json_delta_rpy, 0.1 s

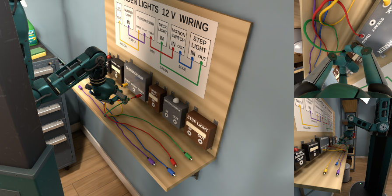R 298 -227 93, 42 -51 -75, 47 -59 66, 21, tips 0 29 104, 12 7 150, -11 7 149. Base. Camera -538 -442 690, 82 11 -56, 15 -99 3

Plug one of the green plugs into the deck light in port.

{"arm": {"position": {"x": 1.2, "y": -21.4, "z": -5.8}, "rotation": {"roll": 0.5, "pitch": 0.2, "yaw": -1.5}, "grip": 0.04}}
